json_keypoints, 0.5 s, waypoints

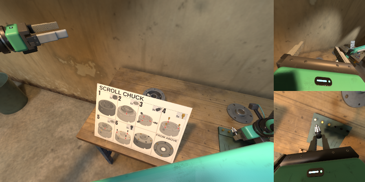R 256 -534 86, 12 2 -99, 0 -100 -2, 19. L 577 149 508, 44 -90 -7, -89 -44 14, 110. Base. Camera 129 -16 691, 63 -12 -76, -19 -98 0
{"right": {"points": [241.4, -536.2, 204.9, 255.8, -514.7, 86.2, 255.8, -553.2, 85.4]}, "left": {"points": [524.5, 256.4, 516.8, 519.1, 120.0, 517.1, 634.4, 177.3, 499.2]}, "base": [0.0, 0.0, 0.000]}

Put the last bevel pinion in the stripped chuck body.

{"right": {"points": [350.0, -470.6, 207.6, 376.7, -457.6, 91.0, 387.5, -474.3, 93.3]}, "left": {"points": [524.5, 256.5, 516.6, 519.0, 120.1, 517.1, 634.4, 177.4, 499.3]}}
